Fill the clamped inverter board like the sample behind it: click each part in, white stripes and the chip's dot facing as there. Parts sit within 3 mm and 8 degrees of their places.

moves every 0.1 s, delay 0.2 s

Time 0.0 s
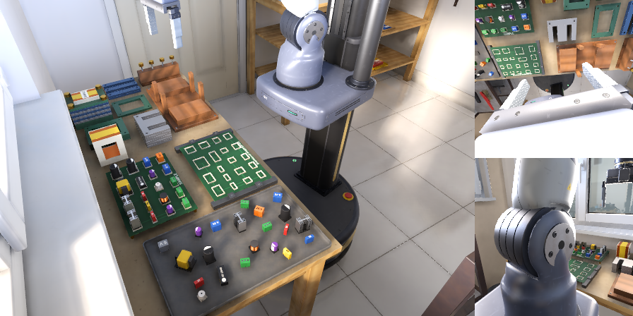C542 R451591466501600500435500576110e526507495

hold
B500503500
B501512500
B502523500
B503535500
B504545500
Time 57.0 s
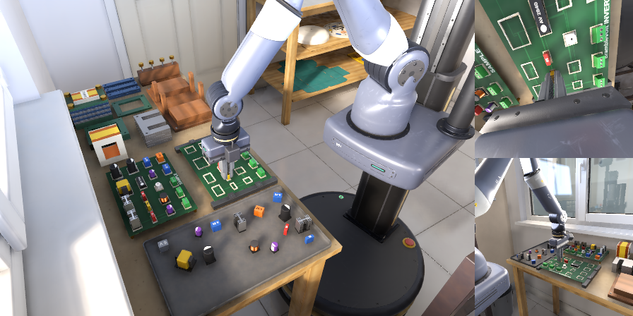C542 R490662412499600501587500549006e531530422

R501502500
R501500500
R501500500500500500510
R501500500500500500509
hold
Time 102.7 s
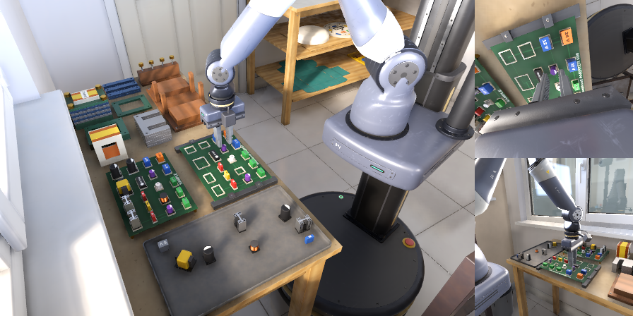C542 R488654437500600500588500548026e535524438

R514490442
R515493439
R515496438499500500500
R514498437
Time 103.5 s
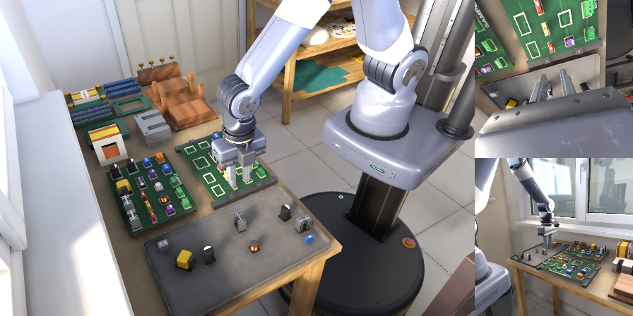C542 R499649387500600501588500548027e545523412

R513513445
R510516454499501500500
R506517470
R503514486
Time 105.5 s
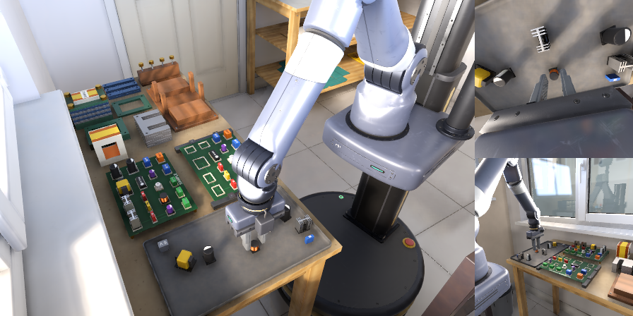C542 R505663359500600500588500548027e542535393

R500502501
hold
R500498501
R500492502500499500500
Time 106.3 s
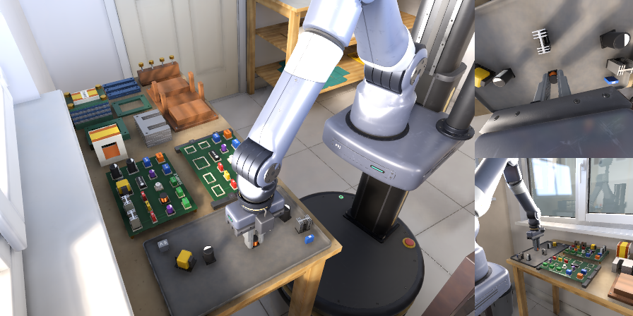C542 R505660361500600500585500553016e543534394

R495480547500466500500
R494487549501464500500
R494492550501462500500
R495497550501462500500
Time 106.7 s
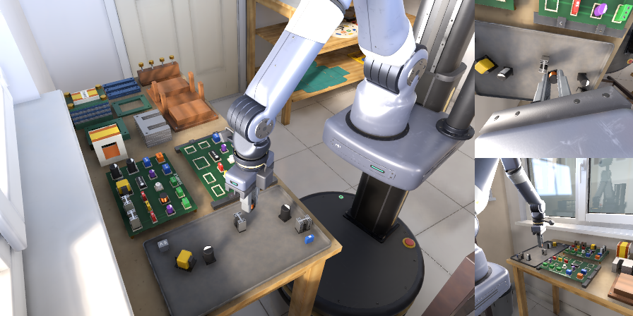C542 R503649381500600499547500588016e546522410

R495501549501463500500
R495505548501463500500
R495509548501463500500
R495515544501466501500
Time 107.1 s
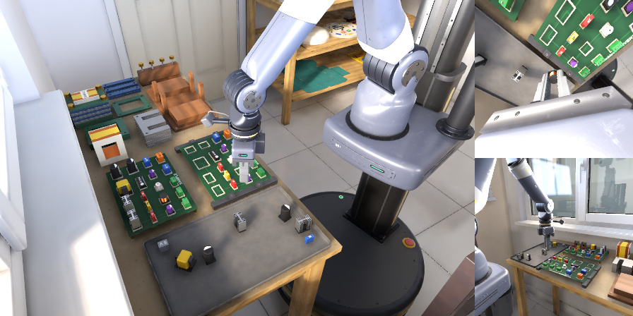C542 R500649402500600500493500600016e545520420

R496520537500472501500
R497519524500482500500
R499515511501491500500
R500508503
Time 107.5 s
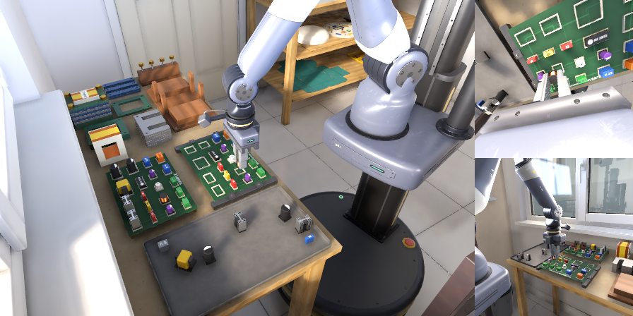C542 R498656417500600499456501590016e540522426

hold
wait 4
R500500499
hold
hold
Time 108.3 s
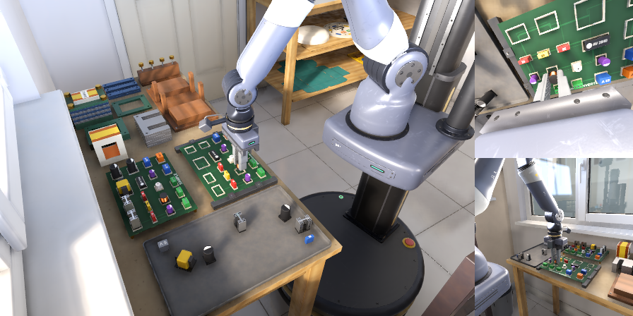C542 R498659419500600500452500587016e536524427

hold
R501502501500499500500
R500506500
R500508500
R500508500
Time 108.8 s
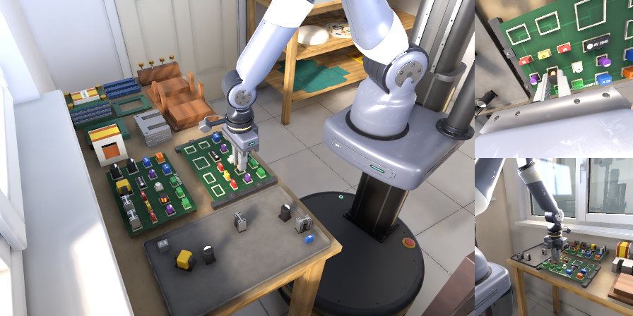C542 R498660419500600500451500587016e535525426

R501509501
R501512500
R501515500
R500517501
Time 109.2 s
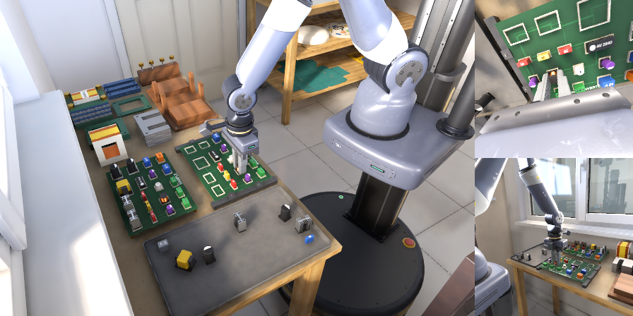C542 R498661418500600500451500587016e534526426

R501517501
hold
hold
R501508500
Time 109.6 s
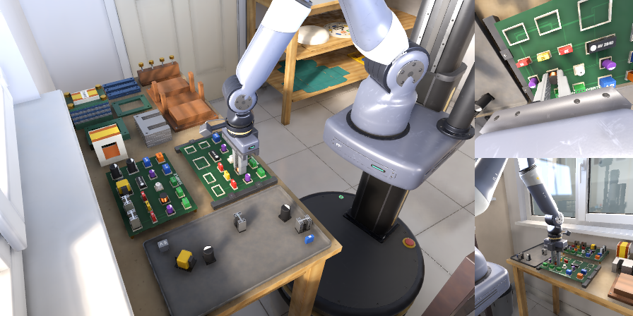C542 R498662418500600500451500587016e533527426

R501501500
R501499500
R501499500500500500510
R501499500500500500508
hold
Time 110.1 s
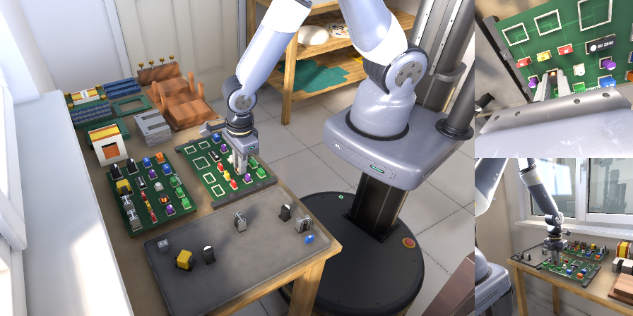C542 R498662418500600500451500587016e534526426

hold
R500498501
R500491501
R500484500
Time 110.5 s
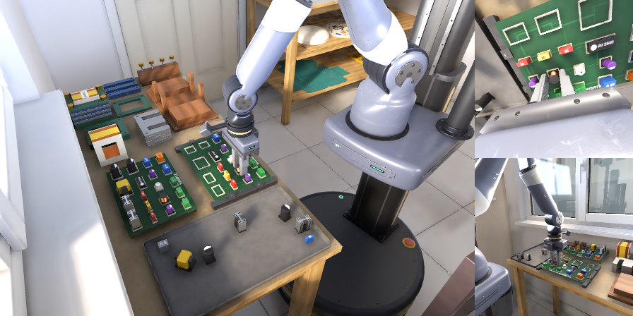C542 R498662418500600500451500587024e534526426

R500480499
R499479497500501500500
R494483486500505500500
R488489472500510500514
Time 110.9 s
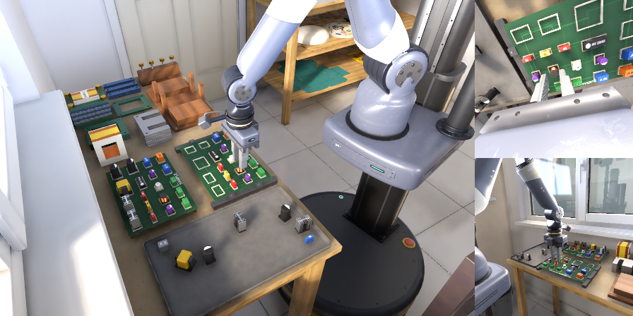C542 R498655418500600500451500587024e538523427

R481493458500515500500
R478495448499519500500
R476497444499521500500
R475498443499521500500
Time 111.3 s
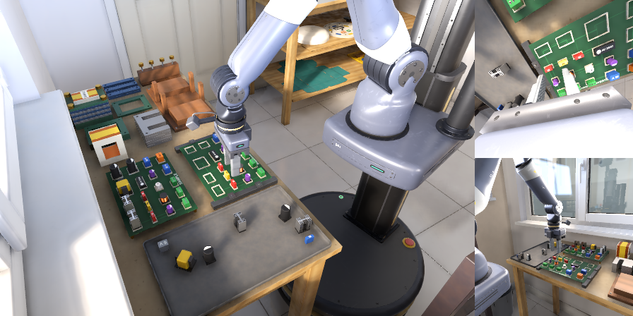C542 R492650404500600500467500594038e540522422

R475499444499521500500
R476501443499521500500
R476503444499521500500
R476505444500521500500
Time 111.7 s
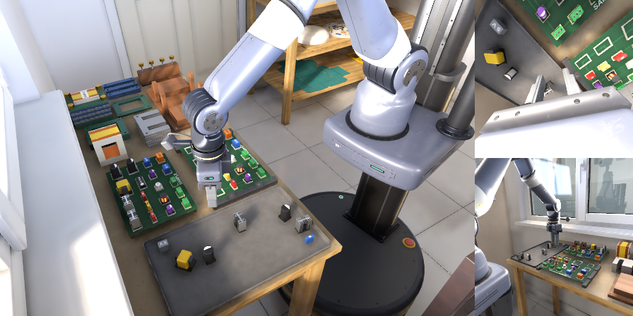C542 R480650376500600500502500600038e534533406

R478507450500519500500
R482509459499515501500
R487509473499510501500
R493509485499506501500
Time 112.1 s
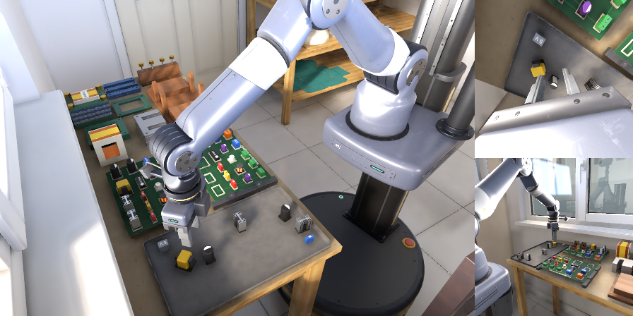C542 R471652356501600501527499596038e530544397

R497505495
R500501499
hold
hold
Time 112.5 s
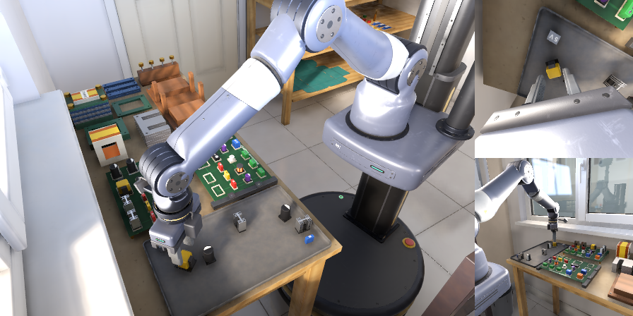C542 R469656350500600500534500594038e527551392

hold
hold
R500499502
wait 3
R501505500
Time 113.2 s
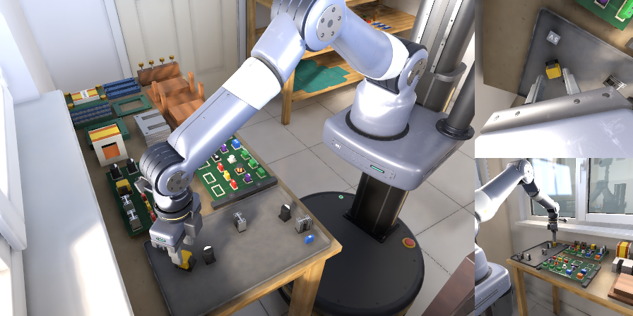C542 R469656350500600500534500594038e527551392

R501511500
R500514500
R500514501
R500512501
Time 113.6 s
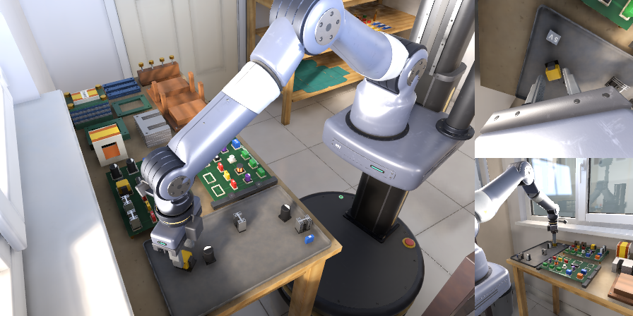C542 R469660350500600500534500594038e526553391

R501508501500500500462
R500504500
hold
hold
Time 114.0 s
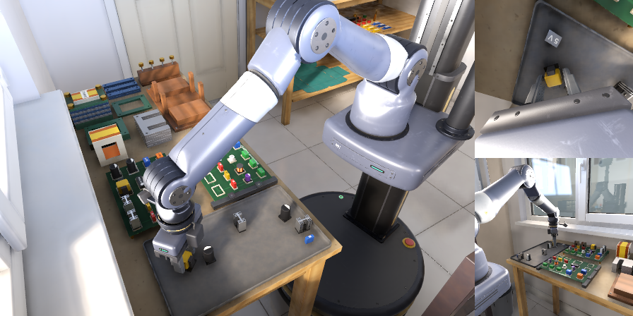C542 R469664350500600500534500594034e525556391

R501498502
R501492504
R501484509500502500500
R501479525500507500500
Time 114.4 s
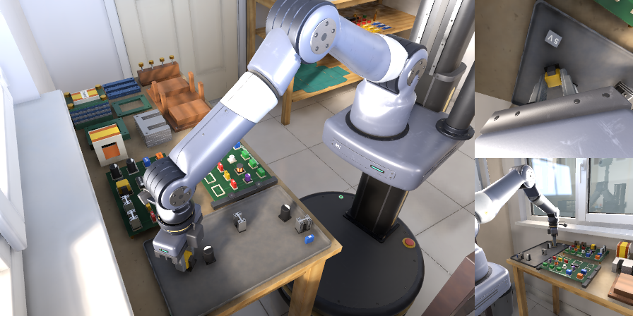C542 R469663351500600500534500594028e526555391

R502478542500511500500
R502480554500514500500
R503486559500516499500
R503492562500516499500
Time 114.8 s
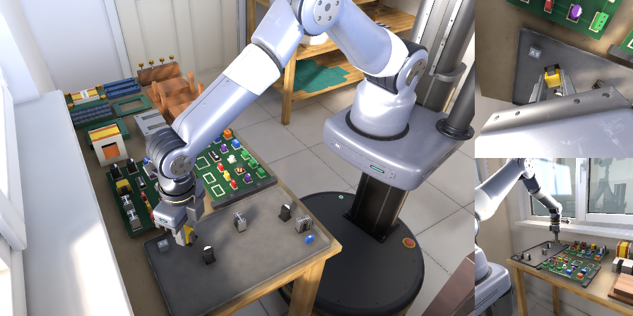C542 R469654366499600500548500588028e528543401

R503495563500516500500
R503497563500516500500
R503499562500517500500
R502502562501517500500
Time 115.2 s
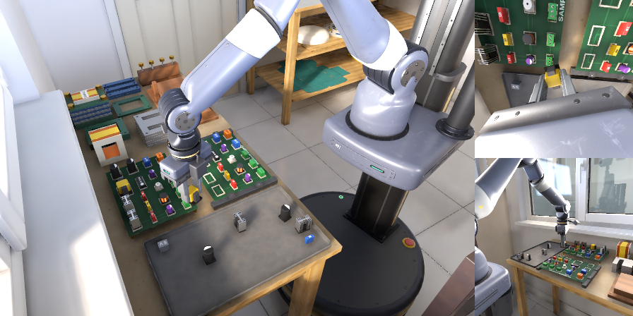C542 R470652393500600499567501574028e528535415

R502504561501516500500
R503507555501514500500
R503509546500512500500
R501510530500508500500
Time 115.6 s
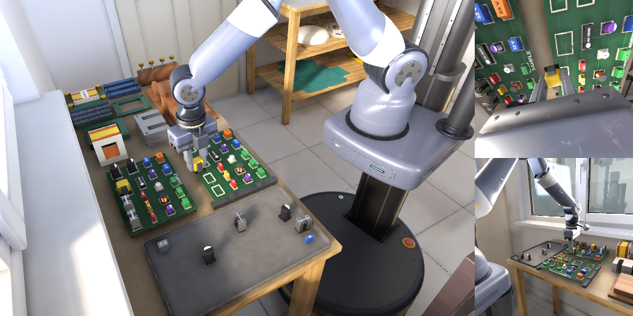C542 R471653416500600500582500558028e528532425

R501510516501504500500
R501505506501502500500
R501501501
hold
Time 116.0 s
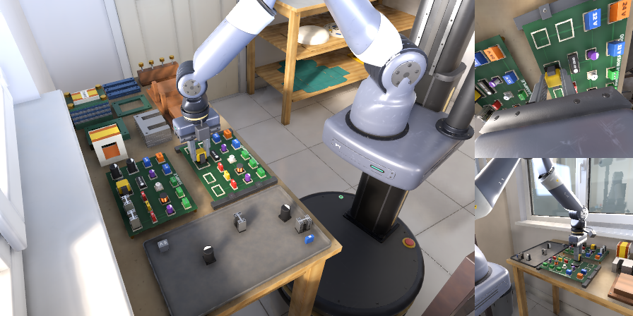C542 R471658427500600500587500549028e525533432

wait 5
R501500499
hold
R501499500
hold
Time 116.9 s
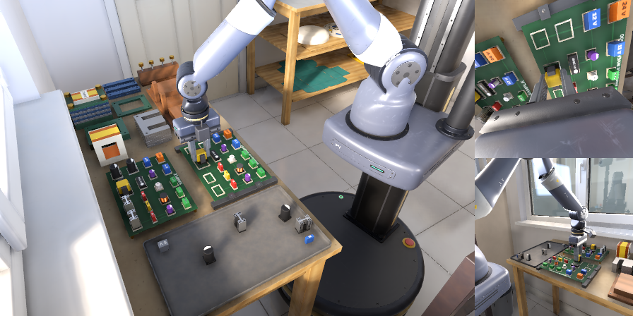C542 R471658427500600500587500548028e525533432

R500501501
R500504501500499500500
R500507500
R500508500
R501510500
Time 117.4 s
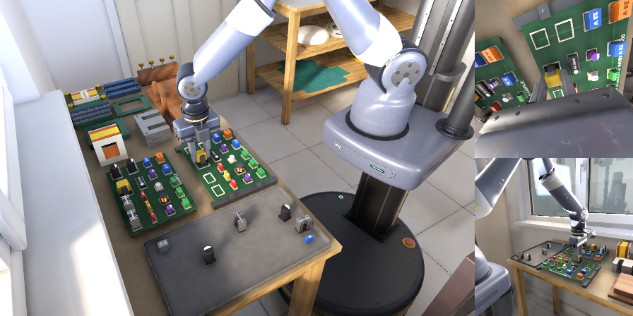C542 R471659427500600500587500549028e525534432

R501516501
R501520501
hold
hold
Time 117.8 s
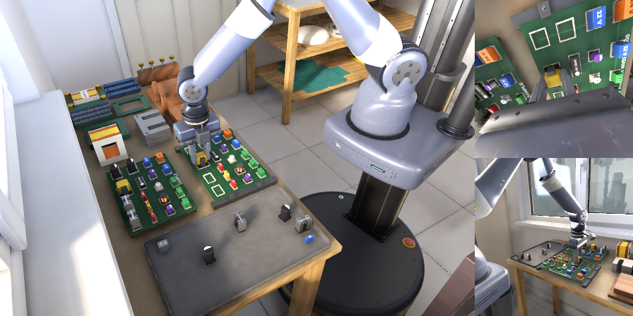C542 R471661427500600500587500549028e523535432

R501509500
R501501500
R501499500
R501499500500500500510
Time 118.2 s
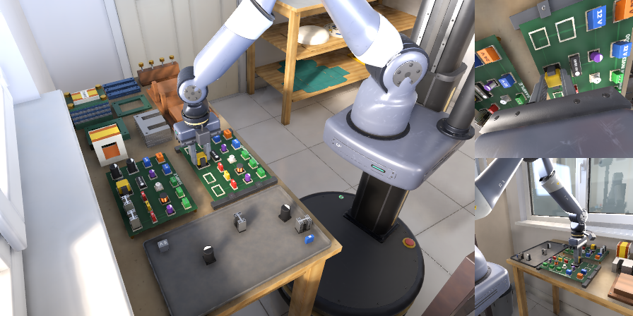C542 R471661427500600500587500549028e523535432

R501499500500500500508
hold
hold
R501498499
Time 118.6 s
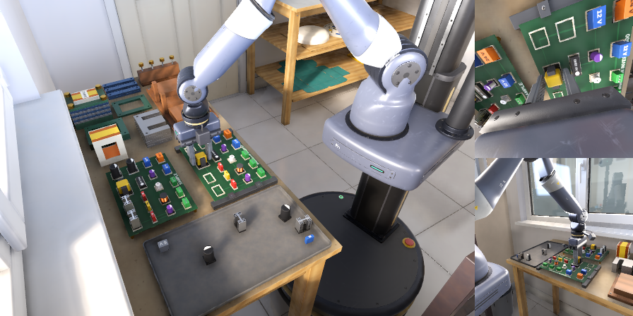C542 R471661427500600500587500549036e524535432

R503492495
R506486488
R514483472499501500500
R523484456499502500491
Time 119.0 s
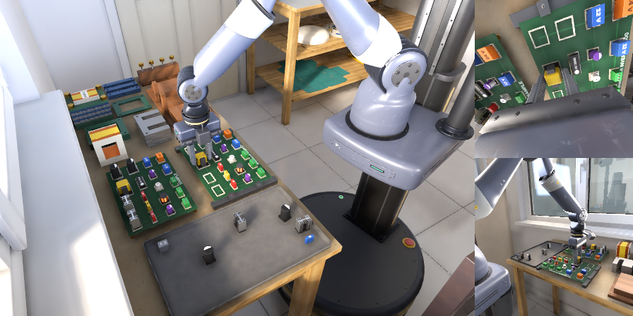C542 R472658425500600500587500549036e526533430

R529487446500502500500
R531491442500502500500
R530495441500502500500
R529499442499502500500
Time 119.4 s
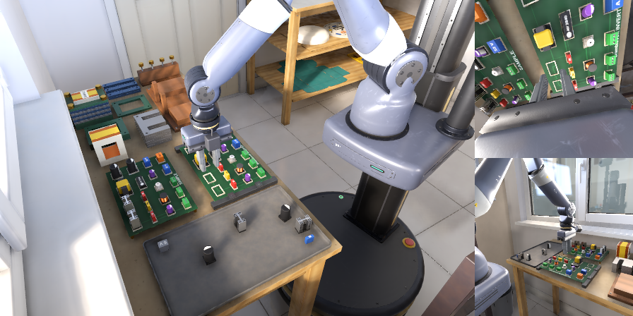C542 R480653409500600500588500547027e532528423

R528502446499502500500
R524505453499502500500
R517507467
R509507482
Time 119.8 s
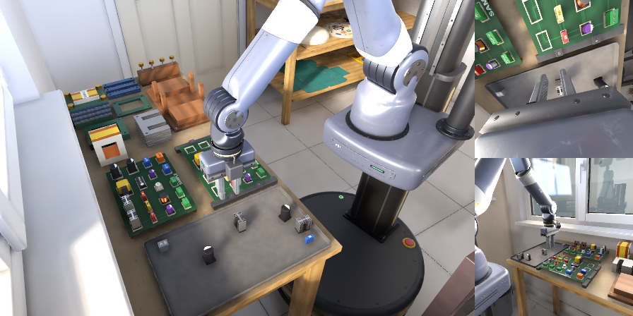C542 R494652381500600500590500544027e541527407

R504504493
hold
R500500501500501500500
hold
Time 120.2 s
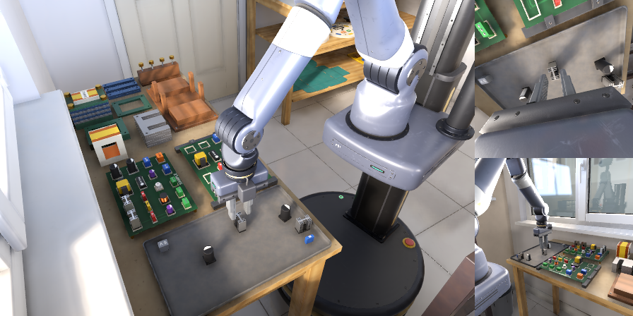C542 R498655374500600500590500544027e541529404

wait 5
R500499501
hold
hold
hold
R501506501
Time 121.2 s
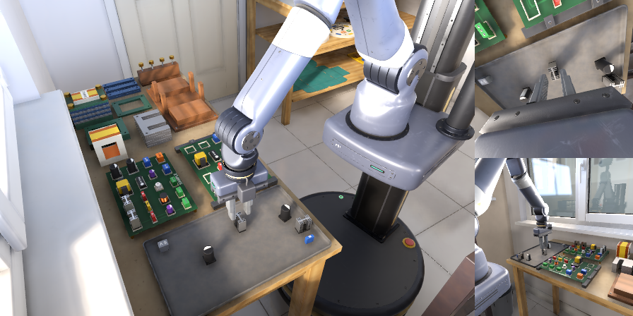C542 R498655374500600500590500543027e541529404

R501512500500499500500
R500516500
R500516500
R500513501
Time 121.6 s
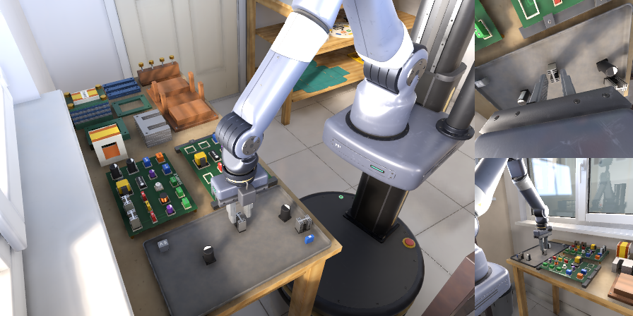C542 R498659374500600500590500544027e539531402

R500509501499500500473
R500504501
R501501501500500500500
hold
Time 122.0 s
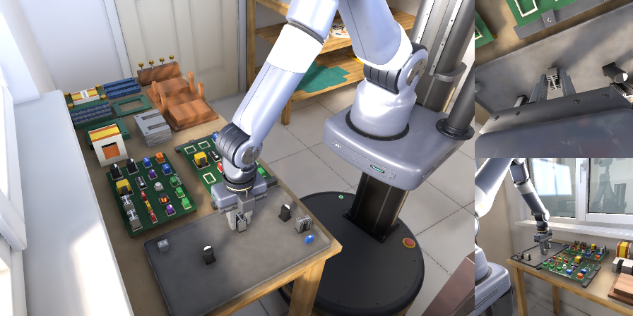C542 R498664374500600500590500544018e537534401

R500498501
R498492504
R495485511
R487481527500499500500
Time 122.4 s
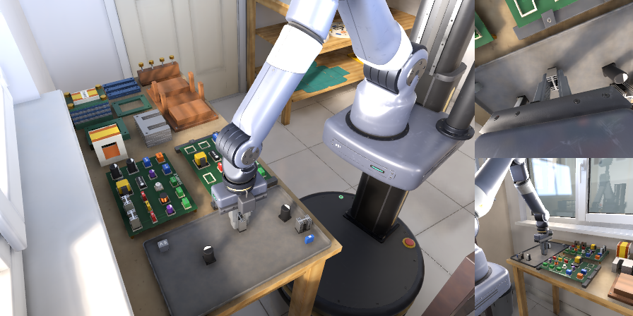C542 R497663374500600500590500544017e537534401

R479481543500498500500
R473486553500498500500
R472493557501498500500
R473499554501497500500
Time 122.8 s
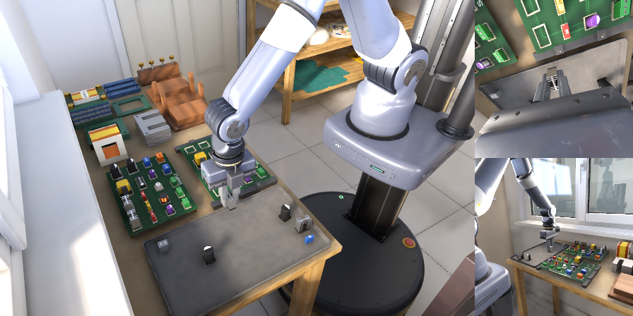C542 R489655391500600499589500546017e536529413

R477503546
R484507532
R491508519
R496505507500499501500
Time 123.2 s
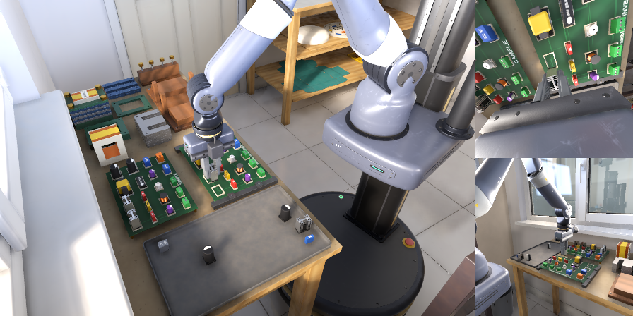C542 R479656409500600500588500548017e531530422

hold
hold
R501499500
hold
hold
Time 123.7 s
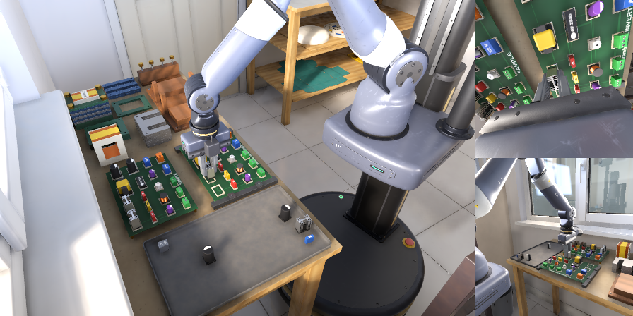C542 R478658412500600500587500549017e528532424

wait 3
R500503500
R500506499
R500508499
R501509500
R501513500
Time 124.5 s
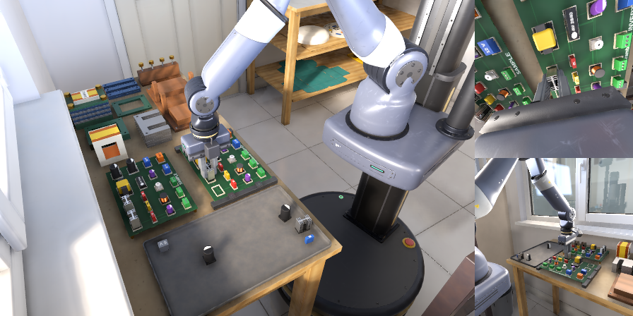C542 R478660412500600500587500549017e528532424

R501519500
R501519500
hold
hold
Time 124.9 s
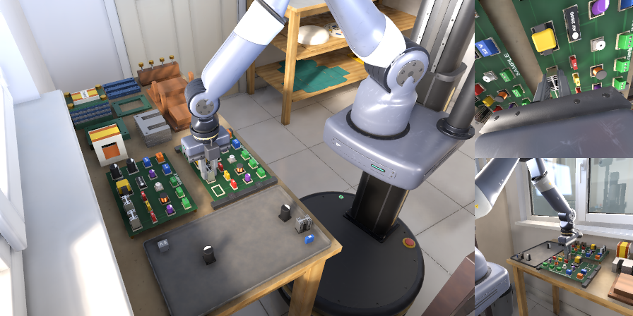C542 R478661412500600499587500549017e526534423

R501510500
R501501500
R501499500
R501499500500500500510
R501499500500500500509
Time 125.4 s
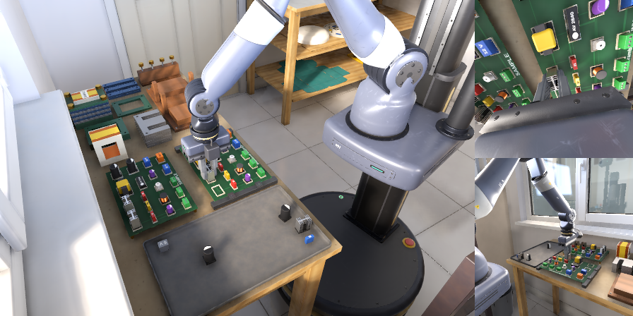C542 R478661412500600499587500549017e527533424

hold
hold
R500498501
R500492501
R501484500
